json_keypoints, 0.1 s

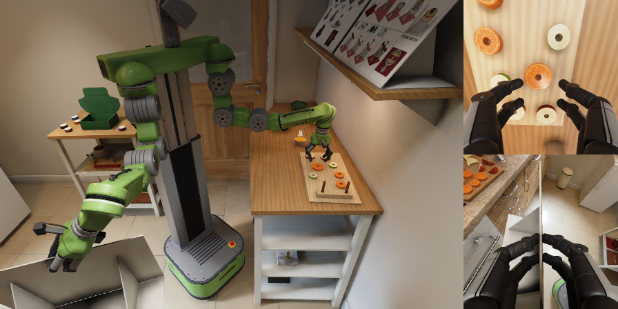R 363 -624 1123, -44 -53 -72, -87 45 20, 0, tips 19 -6 145, 18 8 145, -18 8 145, -18 -5 145. L 471 471 925, -1 0 -100, -76 -64 0, 56, tips 19 36 146, 18 -36 146, -18 -36 146, -18 36 146. Base. Camera 947 -553 1662, -62 56 -55, 70 72 -5
{"right": {"points": [415.8, -560.9, 1210.1, 371.4, -628.8, 1121.2, 354.0, -619.7, 1125.2], "thumb": [18.9, -5.6, 145.4], "index": [18.4, 7.5, 145.4], "middle": [-18.4, 7.7, 145.4], "ring": [-18.4, -5.5, 145.5]}, "left": {"points": [471.6, 470.5, 1044.7, 441.6, 446.2, 924.9, 499.8, 495.2, 924.5], "thumb": [18.7, 35.8, 146.3], "index": [18.4, -36.3, 146.2], "middle": [-18.4, -36.4, 146.3], "ring": [-18.4, 36.4, 146.3]}, "base": [0.0, 0.0, 0.000]}

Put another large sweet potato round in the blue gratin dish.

{"right": {"points": [415.7, -560.4, 1211.0, 371.2, -628.4, 1122.1, 353.8, -619.4, 1126.2], "thumb": [19.3, 7.1, 138.7], "index": [17.4, -15.6, 131.4], "middle": [-19.4, -16.0, 130.8], "ring": [-19.4, 11.7, 136.7]}, "left": {"points": [486.5, 461.4, 1038.1, 457.5, 436.7, 918.1, 515.6, 485.8, 918.1], "thumb": [18.7, 36.0, 146.3], "index": [18.4, -36.0, 146.2], "ring": [-18.4, 36.9, 146.4]}, "base": [0.1, 0.0, 0.000]}
